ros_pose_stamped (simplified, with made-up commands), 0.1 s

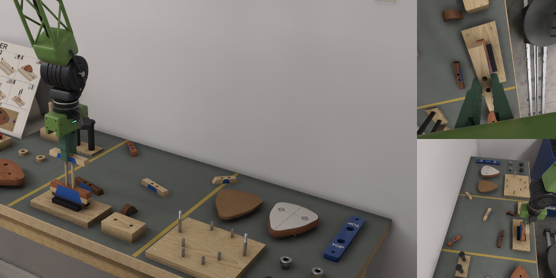R 633 122 150, 0 0 -100, -99 -11 0, 17. Base. Camera -346 -1028 883, 74 53 -41, 60 -80 4
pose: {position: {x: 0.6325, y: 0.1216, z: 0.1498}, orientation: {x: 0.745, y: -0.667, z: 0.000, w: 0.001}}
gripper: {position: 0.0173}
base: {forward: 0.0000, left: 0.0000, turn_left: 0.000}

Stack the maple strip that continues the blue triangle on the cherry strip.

pose: {position: {x: 0.6324, y: 0.1216, z: 0.1276}, orientation: {x: 0.745, y: -0.667, z: 0.000, w: 0.001}}
gripper: {position: 0.0000}
base: {forward: 0.0000, left: 0.0001, turn_left: 0.000}
